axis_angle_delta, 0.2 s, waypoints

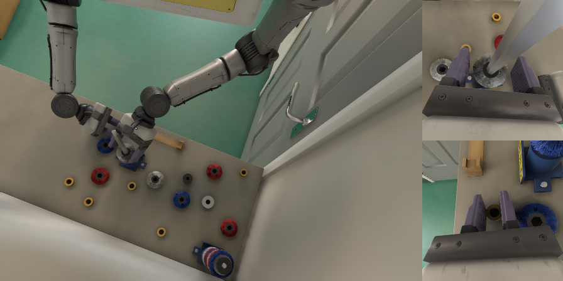R 150 -180 24, 13 83 -54, 99 -16 0, 25. L 245 -123 114, 72 -43 -54, -51 -86 1, 67. Base. Camera 459 55 841, -36 9 -93, -9 99 13

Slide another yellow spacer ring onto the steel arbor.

right position: 0.1 0.0 1.6; rotation: -0.65 -0.35 -0.67 0.1; gripper: 2.2
left position: -1.5 1.0 0.4; rotation: 0.19 0.90 -0.40 0.3
base: 0.0 0.0 0.0
